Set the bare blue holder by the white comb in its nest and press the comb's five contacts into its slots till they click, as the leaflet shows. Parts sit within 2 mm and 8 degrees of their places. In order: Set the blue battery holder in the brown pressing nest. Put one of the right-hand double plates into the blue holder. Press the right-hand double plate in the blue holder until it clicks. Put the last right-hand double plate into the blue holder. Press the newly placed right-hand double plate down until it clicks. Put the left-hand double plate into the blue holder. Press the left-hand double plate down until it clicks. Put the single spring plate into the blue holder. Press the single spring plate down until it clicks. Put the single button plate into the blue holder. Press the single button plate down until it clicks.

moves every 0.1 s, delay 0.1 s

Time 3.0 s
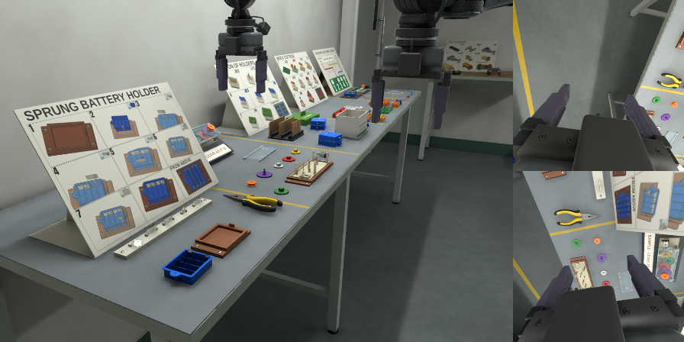C520 R489538497500600500412500548094e491440564 L564543428500600500412500548094e642480473

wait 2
Le499498496
hold
Le498497492
Le497496490
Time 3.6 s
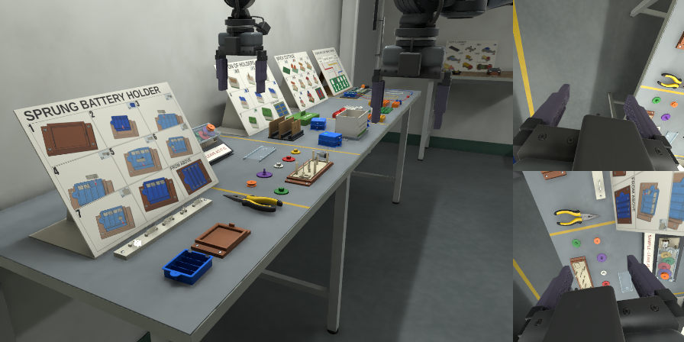C520 R489538496500600500412500548094e491440564 L564543428500600500412500548094e642479472

Le497495490
Le497494490
hold
hold
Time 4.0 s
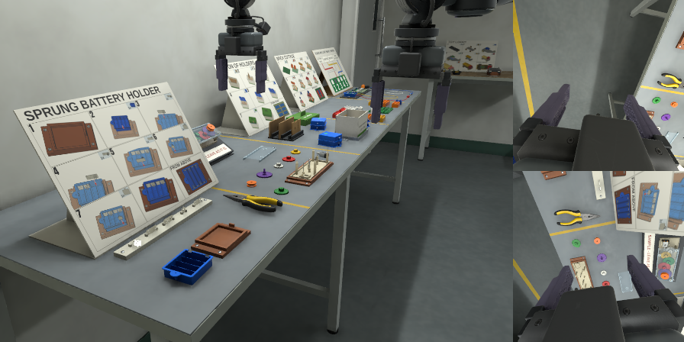C520 R489538497500600500412500548094e491440564 L564543428500600500412500548094e641477468

hold
hold
hold
B499498505
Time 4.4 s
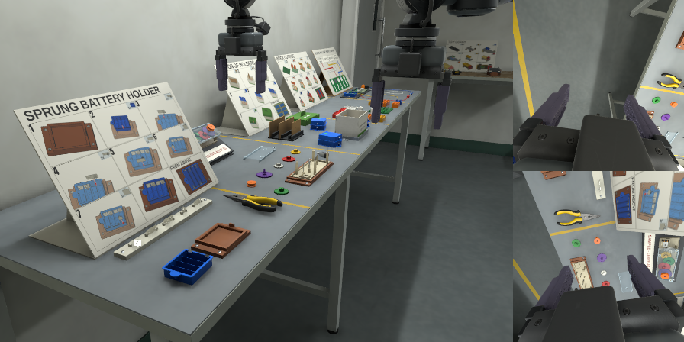C520 R489538497500600500412500548094e491440564 L564543428500600500412500548094e640477467

B497494514
B495489524
B493484533
B491480543
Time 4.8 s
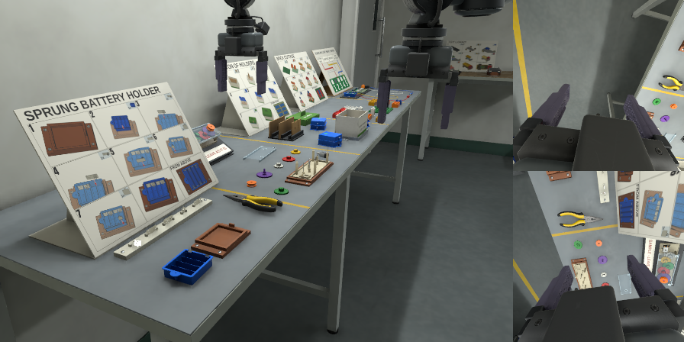C520 R489538492500600500410500543094e488440560 L568543428500600500410500543094e642477470

B490476552
B488472559
B487469565
B487467570
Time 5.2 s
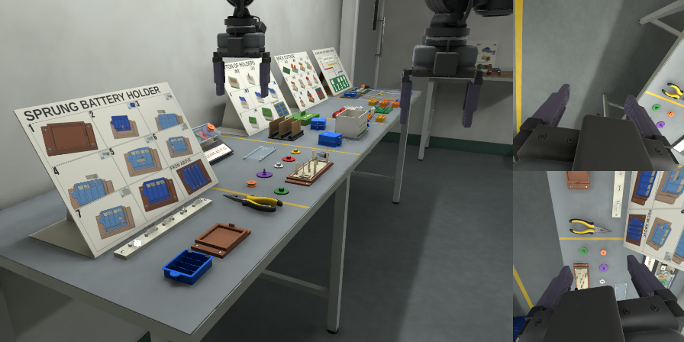C520 R490538479500600500404500527094e479440547 L579543429500600500404500527094e644477482

B486465574
B486464577
B486464578
B485464577
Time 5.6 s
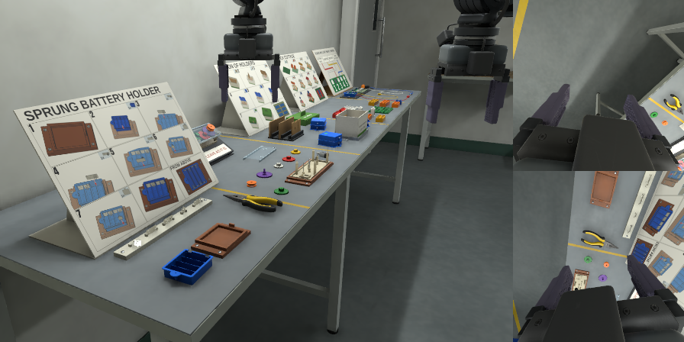C520 R495538461500600500400500504094e469440526 L593543433500600500400500505094e644477499

B485464576
B486466572
B488468568
B489471562
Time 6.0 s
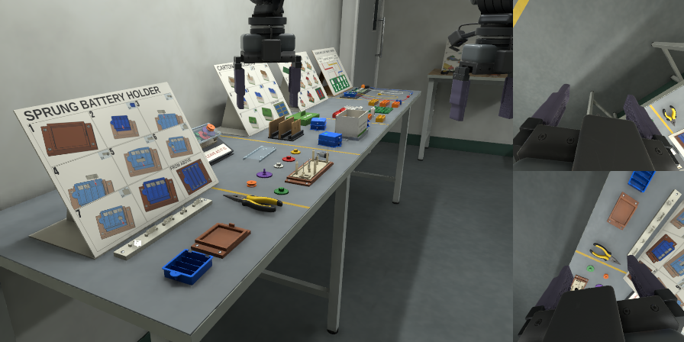C520 R505538444500600500402500479094e463440496 L607543441500600500402500479094e639477521

B489474555
B490478547
B492482539
B494487530
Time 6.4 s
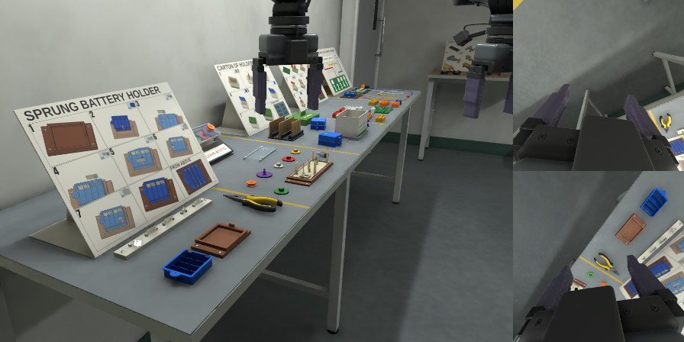C520 R512538435500600500406500466094e463440483 L614543447500600500406500466094e635477529

B496492520
B498496509
hold
hold
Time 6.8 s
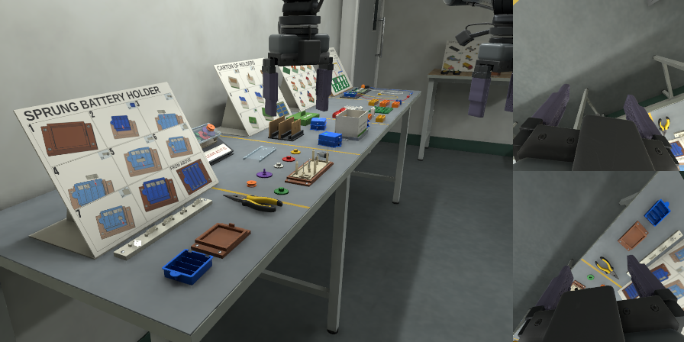C520 R516538433500600500408500461094e465440476 L616543450500600500408500461094e633477534

hold
hold
hold
R491500494500505500500
R480500487500510500500
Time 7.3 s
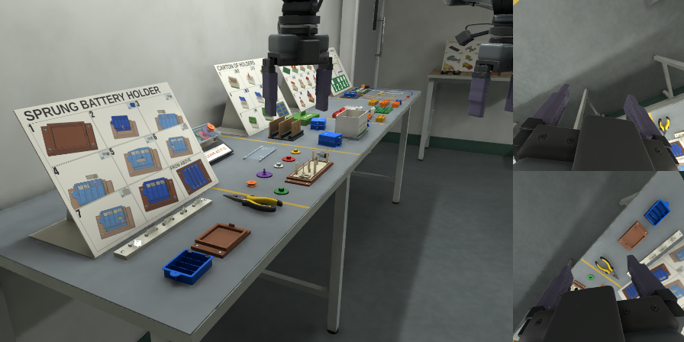C520 R516538433500600500408500461094e464440476 L616543449500600500408500461094e633477533

R468500480500515500500
R461500475500520500500
R458499472500522500500
R458499472500522500500
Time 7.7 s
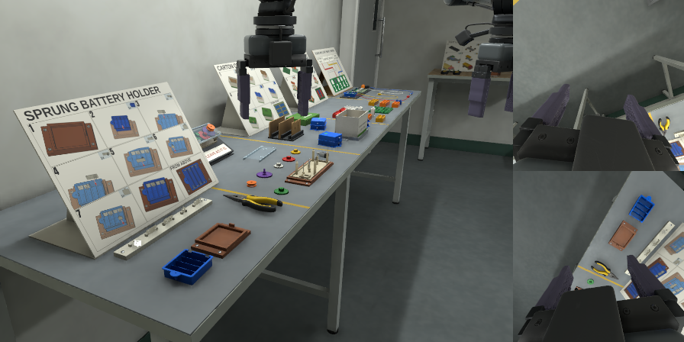C520 R503538424500600500401500483094e462438477 L616543449500600500408500461094e633477533

R458500472500522500500
R457500473500521500500
R457500472499521500500
R459500473499521501500
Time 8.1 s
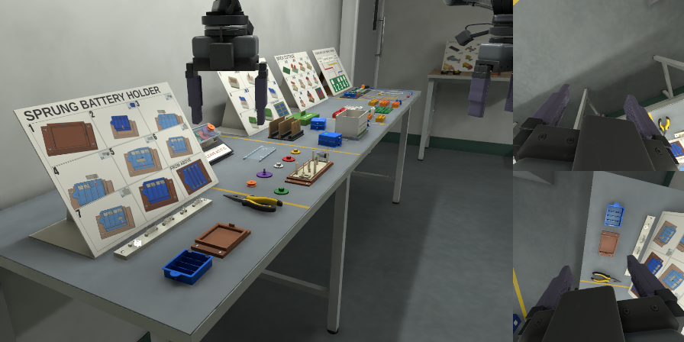C520 R481538410500600500402500521094e466438474 L616543449500600500408500461094e633477534

R467500478500517501500
R477500484500512500500
R488500492499506500500
hold
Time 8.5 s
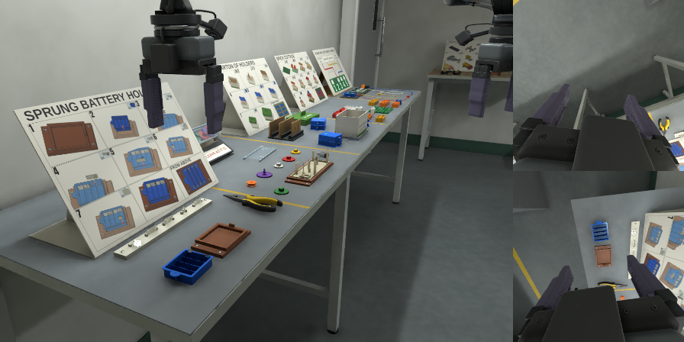C520 R469538402501600500409500542094e473439468 L616543449500600500408500461094e633477534

R499500500500500501500
hold
hold
R500501500
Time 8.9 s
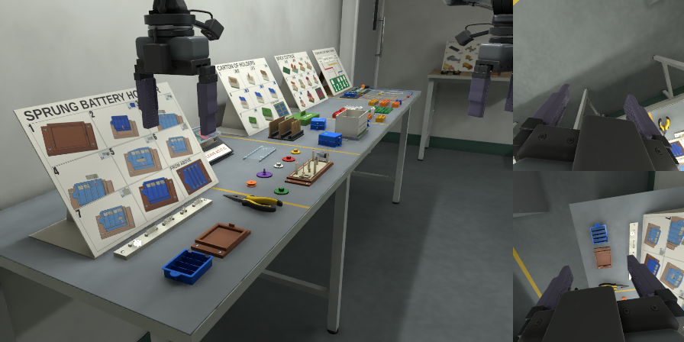C520 R468538402500600500410500543094e473439468 L616543449500600500408500461094e633477534

R500503500 L500503500
R501507500e499506500 L500508500e500508500
R501513500e498512500 L500513500e499515500
R500518500e499518500 L500517501e499520500
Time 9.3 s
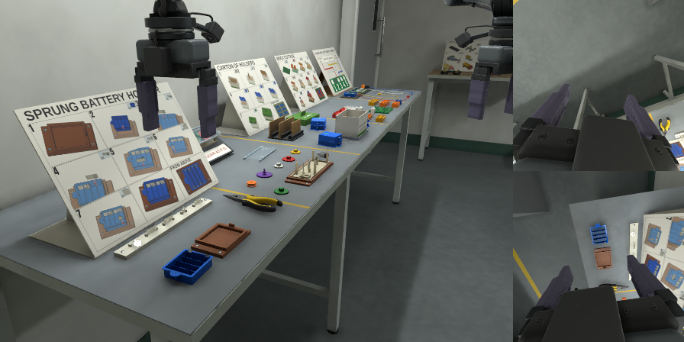C520 R468540402500600500410500543094e473440468 L616545449500600500408500461094e633478533

R499521500e501521500 L500521500e500521500
R500526500e503523499 L500526500e502520500
R500525500e503522499 L500525500e502520499
R500523500e502522500 L501522499e501521500
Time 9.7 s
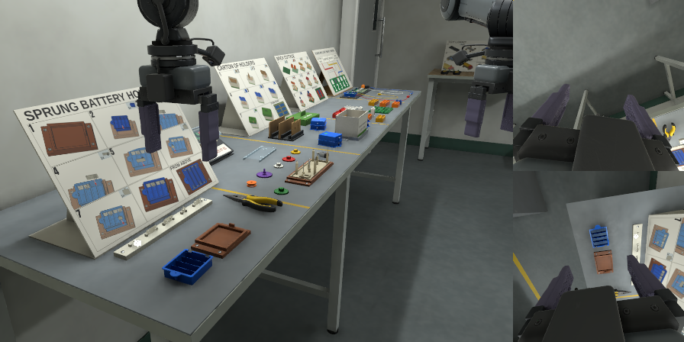C520 R468549402500600500410500543094e474449467 L616555450500600500408500461094e633487533

R500521500e500521500 L500521499e500521500
R500521500e500521500 L500521501e500521500
R500520499e500521500 L500520500e500521500
R500521500e500521500 L500521500e500521500
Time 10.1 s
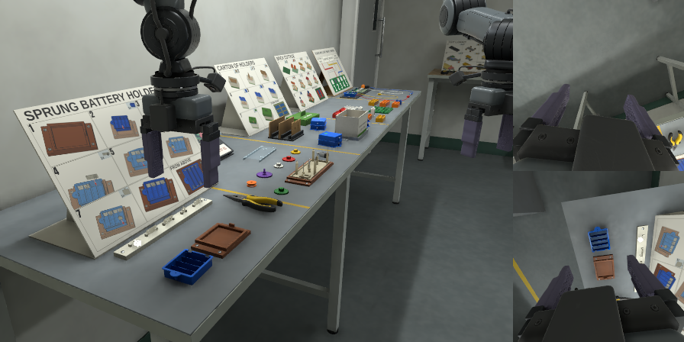C520 R468559402500600500410500543094e474459467 L616565450500600500408500461094e633497533

R500521500e500521500 L500521500e500521500
R500521500e500521500 L500521500e500521500
R500521500e500521500 L500521500e500521500
R500521500e499521501 L500520500e500521500
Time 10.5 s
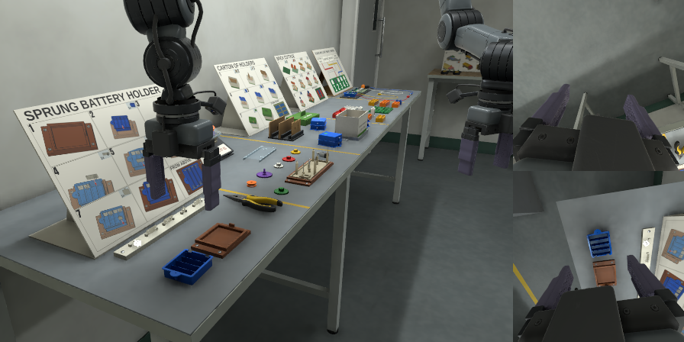C520 R468569402500600500410500543094e475468467 L616574449500600500408500461094e633506533

R500519500e498520501 L500519500e499521501
R500520500e499520500 L500520500e499520500
R500520500e500520500 L500521500e500520500
R501520500e500521500 L501520500e500520500
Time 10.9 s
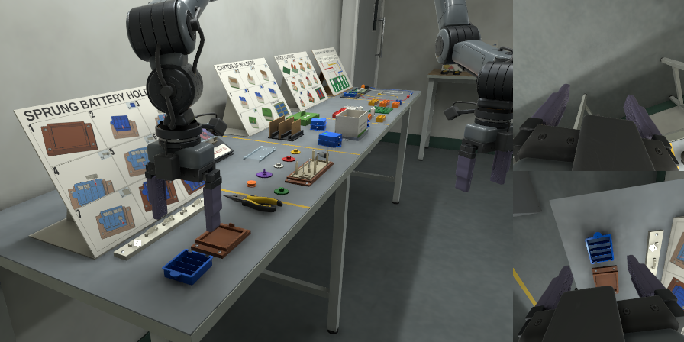C520 R468578402500600500410500543094e474477467 L616583450500600500408500461094e633515533

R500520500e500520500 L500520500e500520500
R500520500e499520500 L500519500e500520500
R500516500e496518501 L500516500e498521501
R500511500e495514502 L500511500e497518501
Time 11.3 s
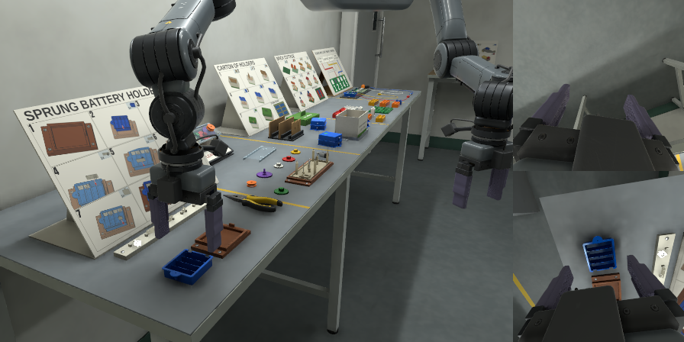C520 R468587402500600500410500543094e474486467 L616592450500600500408500461094e633524533

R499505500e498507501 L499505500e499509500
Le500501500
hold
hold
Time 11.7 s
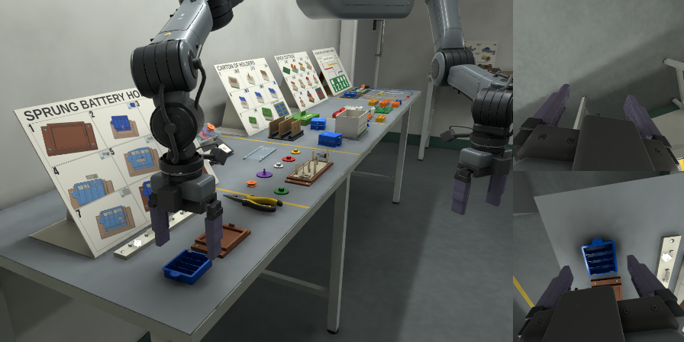C520 R468590402500600500410500543094e473490468 L616595449500600500408500461094e633529533

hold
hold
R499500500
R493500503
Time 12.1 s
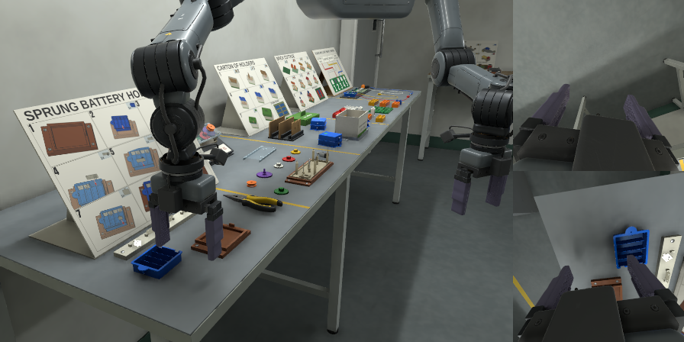C520 R468590402500600500410500543094e473490468 L616595449500600500408500461094e633529534

R485501506
R476501509500501500500
R471501510
R473501509
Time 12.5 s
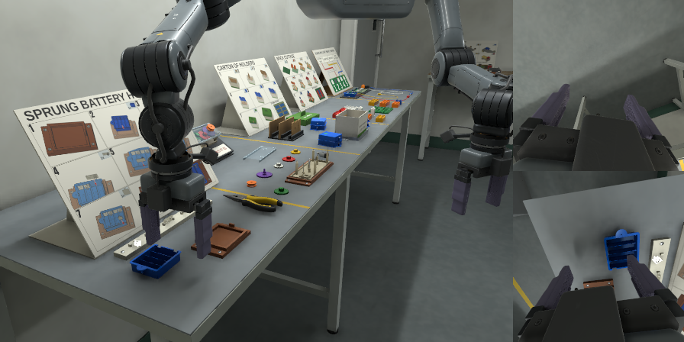C520 R462590404500600500410500544094e471489469 L616595449500600500408500461094e633529534

R481501507
R491500504
hold
hold
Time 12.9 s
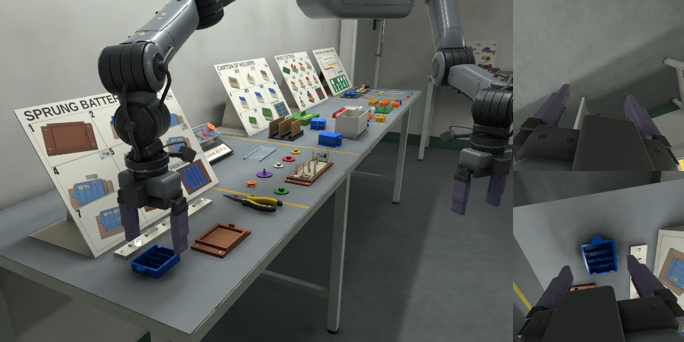C520 R453590407500600500410500544094e468489471 L616595450500600500408500461094e633529534

hold
R498509500500501500486
R497517501
R499518501
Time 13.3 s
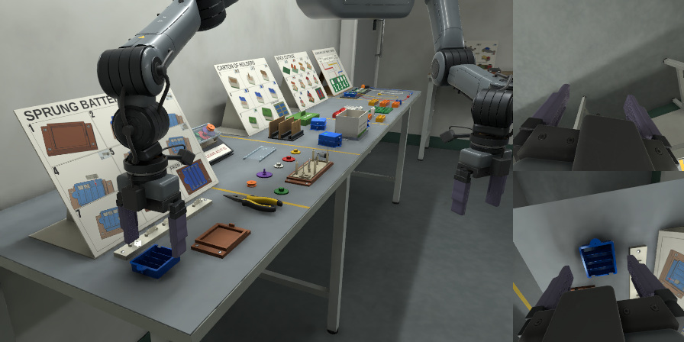C520 R452593407500600500411500545094e469490470 L616595449500600500408500461094e633529534

R500514499
R500509499
R500505500
R499503500
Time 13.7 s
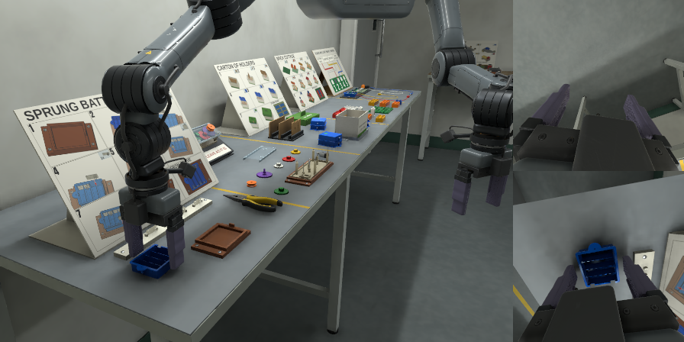C520 R453598407500600500411500545080e478493466 L616595449500600500408500461094e633529534

hold
hold
R500500500500500500470
hold
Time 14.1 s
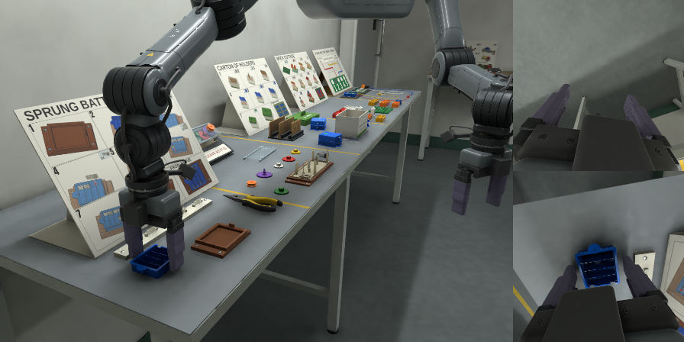C520 R452599407500600500411500545080e480494465 L616595449500600500408500461094e633529534

hold
hold
hold
hold
